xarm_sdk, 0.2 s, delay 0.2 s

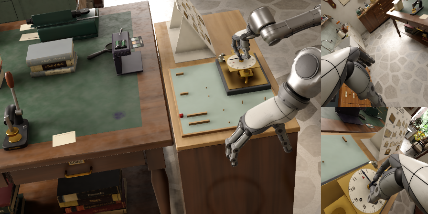R 479 -667 105, 1 2 -100, 44 -90 -1, 6, tips 17 36 122, 18 67 124, 7 48 68, -11 46 61. L 633 236 435, 0 0 -100, -100 0 0, 104, tips 9 10 133, 25 -112 135, 6 -113 135, -11 -113 131. Base. Camera 830 1004 1172, 1 -80 -60, -99 9 -13
right.set_servo_cartesian([478.7, -667.0, 104.9, -179.3, -0.8, 25.9])
right.set_gripper_position(46)
right.move_thumb(17.2, 35.8, 122.2)
right.move_index(18.5, 67.1, 123.8)
right.move_middle(7.1, 48.2, 67.8)
right.move_ring(-10.6, 46.1, 60.6)
left.set_servo_cartesian([633.5, 236.2, 434.6, 179.8, 0.1, -90.1])
left.set_gripper_position(850)
left.move_thumb(8.8, 10.0, 133.1)
left.move_index(24.9, -112.5, 134.8)
left.move_middle(6.5, -112.6, 135.3)
left.move_ring(-11.3, -113.3, 131.3)
base.move(0.0, 0.0, 0.0)

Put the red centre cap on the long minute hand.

right.set_servo_cartesian([478.7, -666.9, 105.0, -179.3, -0.8, 25.9])
right.set_gripper_position(120)
right.move_thumb(16.5, 29.3, 122.1)
right.move_index(17.3, 72.2, 123.8)
right.move_middle(7.1, 47.8, 76.7)
right.move_ring(-10.6, 43.5, 69.3)
left.set_servo_cartesian([633.3, 236.4, 434.7, 179.8, 0.0, -90.1])
